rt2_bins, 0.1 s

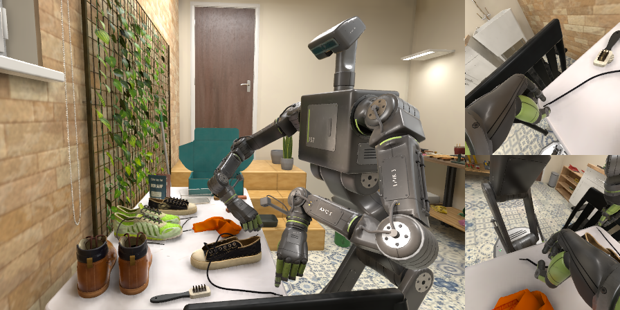R 262 -170 36, -29 -17 -94, -51 86 0, 7, tips 17 32 106, 18 63 108, 6 44 75, -10 40 66, -21 39 60. L 315 167 41, 17 -9 -98, -50 -86 -1, 6, tips 15 -32 124, 15 -61 125, 6 -44 74, -10 -41 65, -22 -40 59. Base. Camera 643 811 467, -29 -95 -13, -96 29 2

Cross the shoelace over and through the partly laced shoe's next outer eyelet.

0 128 128 128 128 128 128 237 128 128 128 128 128 128 128 128 128 128 128 128 128 128 128 125 132 132 130 128 130 240 128 128 128 128 128 128 128 128 128 128 128 128 128 128 128 128 128 128
